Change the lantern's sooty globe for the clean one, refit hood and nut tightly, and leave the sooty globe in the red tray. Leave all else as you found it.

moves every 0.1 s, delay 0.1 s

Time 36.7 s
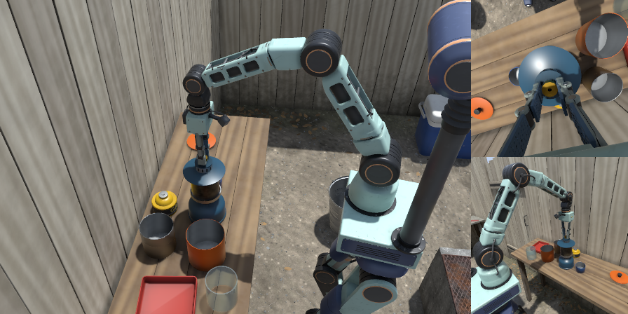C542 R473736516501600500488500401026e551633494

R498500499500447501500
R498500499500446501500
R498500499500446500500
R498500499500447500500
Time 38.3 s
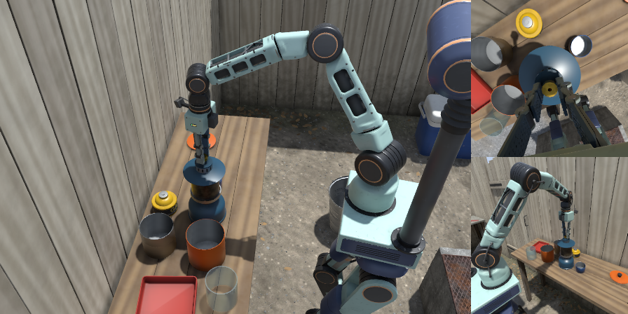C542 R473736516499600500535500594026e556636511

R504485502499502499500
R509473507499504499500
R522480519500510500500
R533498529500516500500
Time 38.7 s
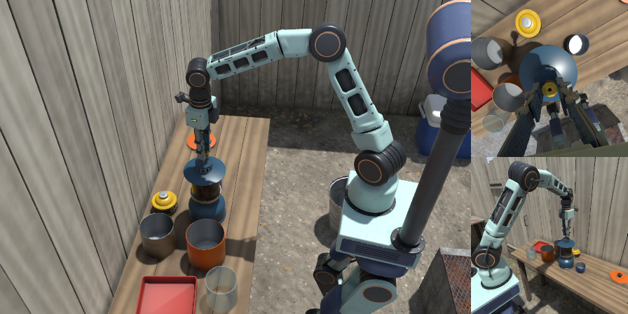C542 R474730517500600500538500593026e558634510

R537509533500517500500
R537514533500517500500
R533524529500515499500
R527535524500513499500
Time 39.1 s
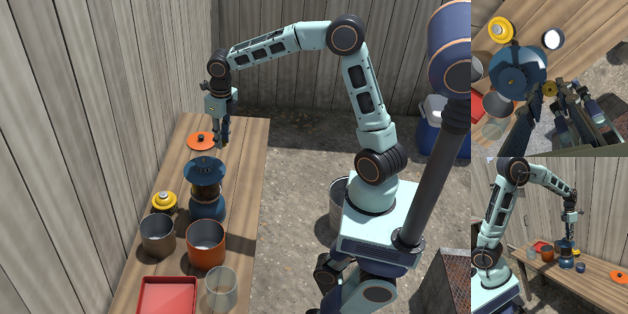C542 R490732530499600500559501581026e569629509

R519543518501510499500
R515546514501507500500
R511549510500505500500
R508550508500504500500
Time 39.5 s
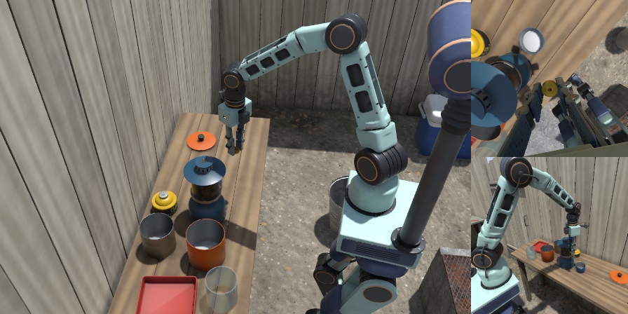C542 R499750538500600500571500570026e569631514

R506551506501503500500
R505550504501502501500
R503550502
R502548502500501500500
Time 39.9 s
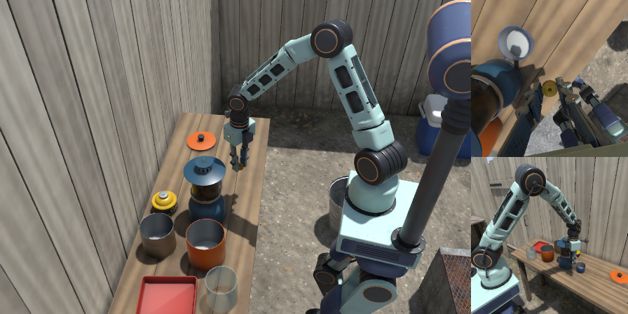C542 R503772541500600500574500567026e561639522

R502544501500501500500
R501537501
R500531500
R500526500
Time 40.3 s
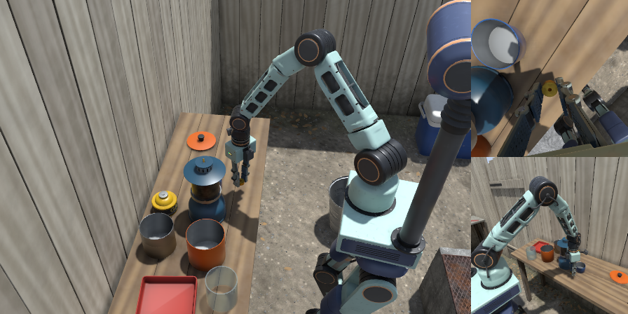C542 R503791542500600500575500566026e553650528

R500519500
R500513500
hold
R500501501
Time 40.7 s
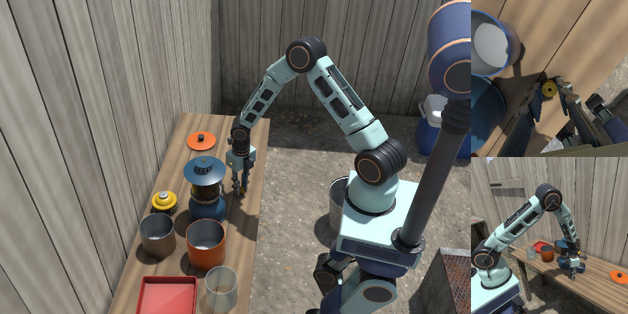C542 R503801542500600500575500566026e548655530

hold
hold
R500500500500500500519
hold
hold
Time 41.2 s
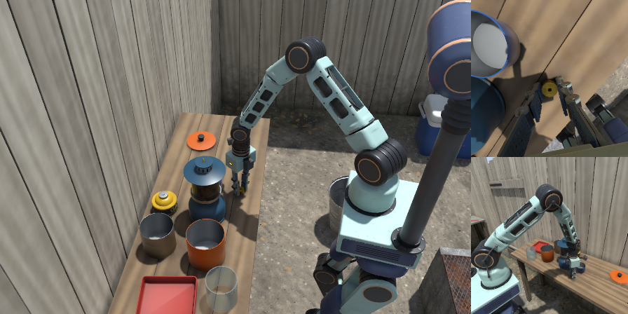C542 R503801542500600500575500566027e548656530

hold
hold
hold
R500482500
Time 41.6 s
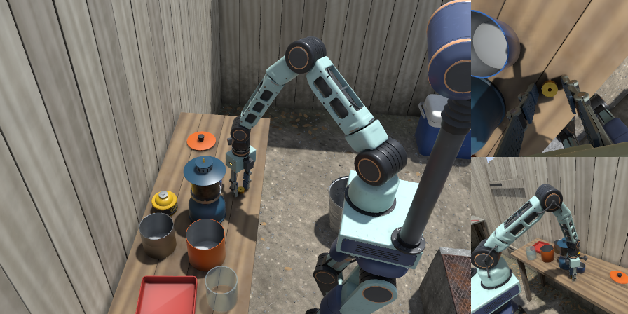C542 R503801542500600500575500566046e548656530

R500464500
R500452499
R499449498500500500500
R498446498
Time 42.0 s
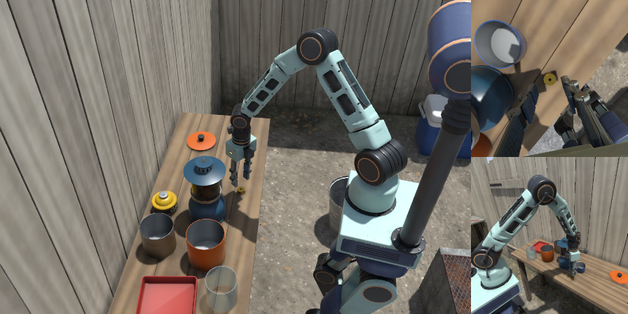C542 R503785542499600500575500566045e555647527

R497445497501499500500
R496447496501498501500
R495447495501498502536
R493447494502498502500
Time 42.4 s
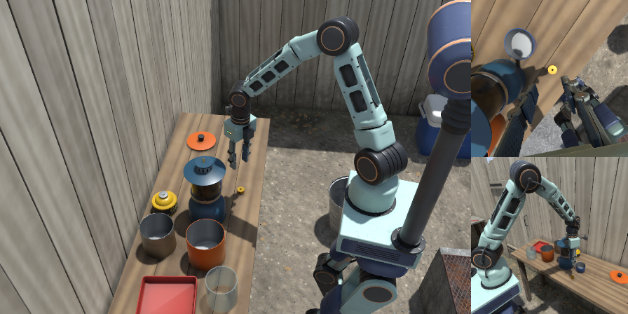C542 R502761540498600502574500567045e566635519

R491448491502498503500
R487449487503497504500
R484452484504495505500
R477458478506493507500
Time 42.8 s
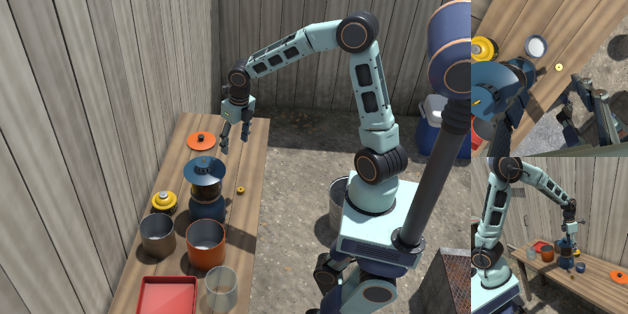C542 R497739536492599507571501570082e574627508

R472466473508492509500
R469476470509491511500
R468485470509491512500
R471494472508491510500
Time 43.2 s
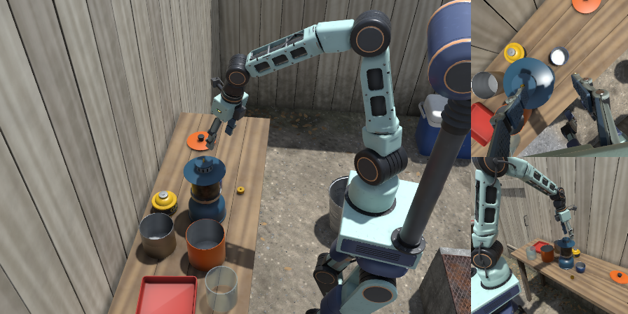C542 R485725525477596517562501579081e579622496

R475501475507493509500
R483510484504495506500
R491514492502497504500
R497510497
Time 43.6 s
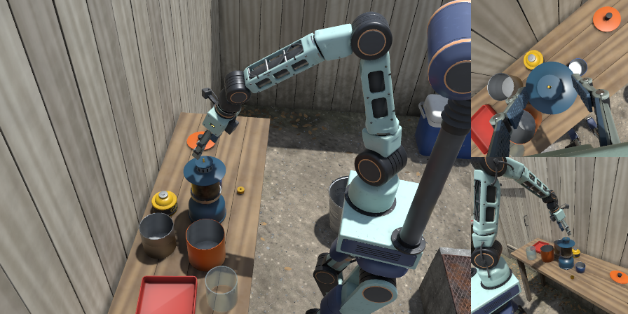C542 R475727516465591523554500584081e578622492

hold
hold
hold
hold
hold
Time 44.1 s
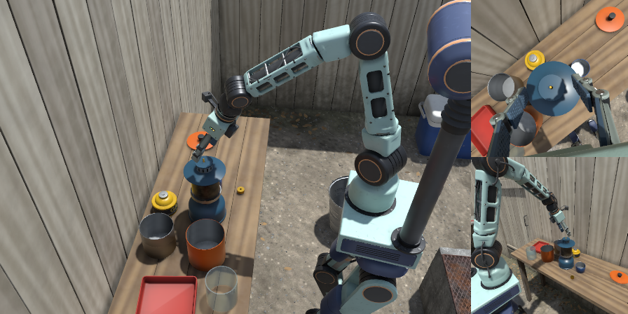C542 R475729515463590523553500585081e577622492

R499512501500500500491
R498523501
R497526501
R498521500
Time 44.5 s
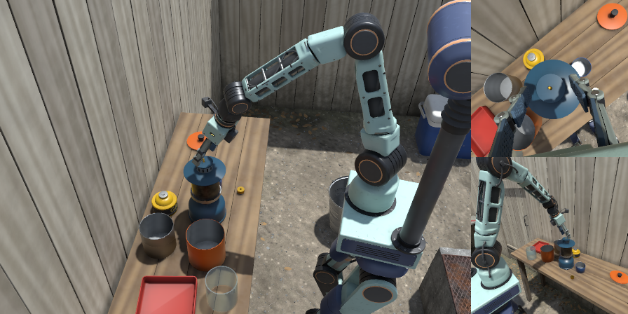C542 R474735515464590523553500585072e574623494

R500517499
R500513500
hold
R500501500
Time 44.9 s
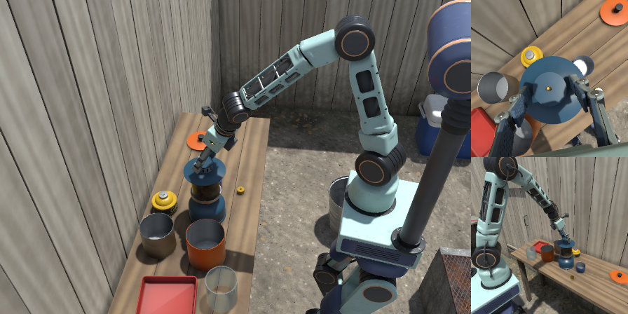C542 R474742515464590523553500585072e570625496

hold
R500500500501500500477
hold
R500500500500500500500
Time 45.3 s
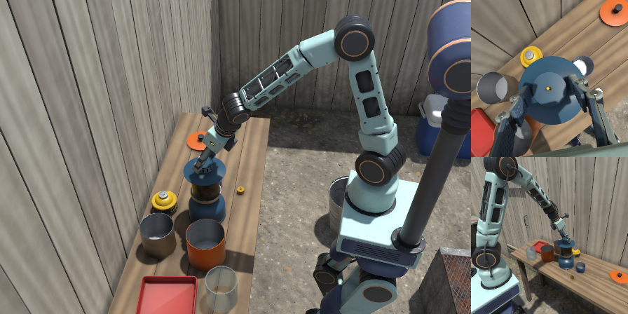C542 R474742515464590523553500585066e569625496

hold
hold
hold
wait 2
R501482500
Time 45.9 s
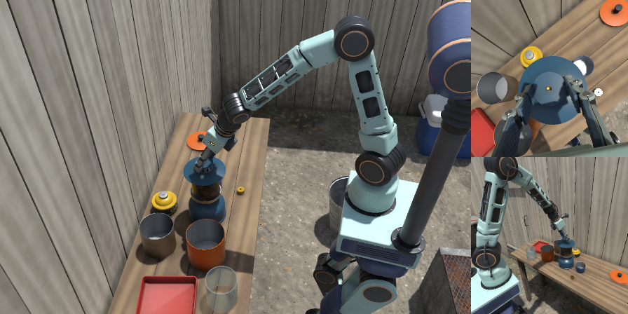C542 R474742515464590523553500585056e569625496

R500464500
R500452501
R496453506500501500500
R485465520500502500500
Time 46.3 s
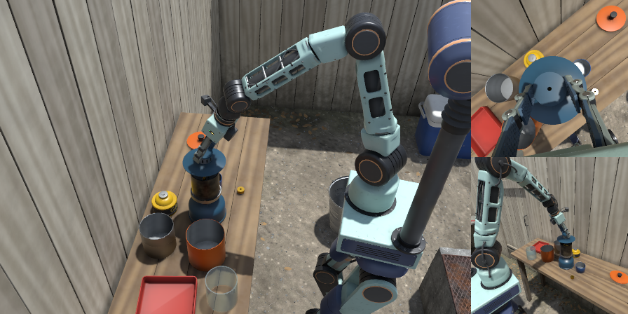C542 R474729516463590523554500584056e576622493

R475483534500504500500
R469498543500505500500
R468506544500505501500
R470511542501505501500
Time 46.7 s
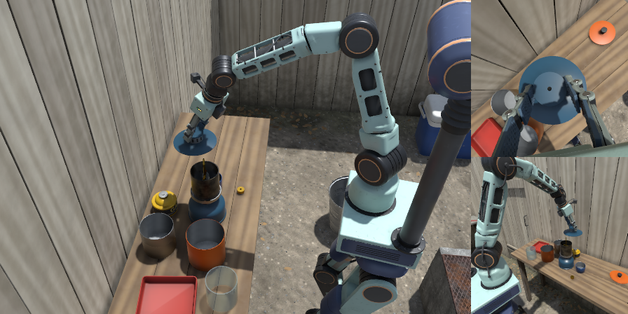C542 R465720529466591525558500582056e571625499

R472516541501505501500
R474524537501505501500
R476533533501504501500
R480540526500503501500
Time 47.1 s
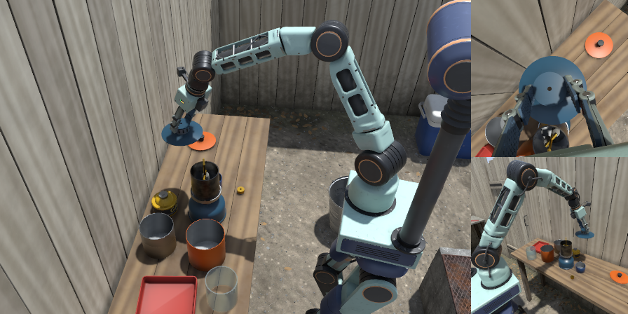C542 R453727547468591527564500577056e557635511

R484545521500503501500
R488549516501502501500
R491550512501501501500
R493552509501501501500
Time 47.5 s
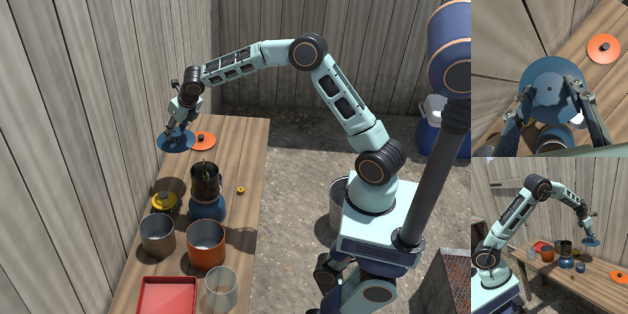C542 R446746557469591529567500574056e546647518

R494552506500501501500
R496552504
R497550503
R499546502
